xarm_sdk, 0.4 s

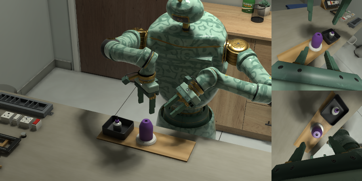R 619 -60 184, 1 0 -100, -69 -72 0, 76. L 555 25 134, 49 -65 -58, -80 -60 -1, 52. Camera 2053 339 1210, -80 -25 -54, -29 96 -1
right.set_servo_cartesian([619.3, -60.3, 183.7, -179.8, -0.3, -43.8])
right.set_gripper_position(584)
left.set_servo_cartesian([554.6, 24.5, 134.3, -179.1, -54.6, -53.8])
left.set_gripper_position(402)

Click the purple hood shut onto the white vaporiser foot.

finish()
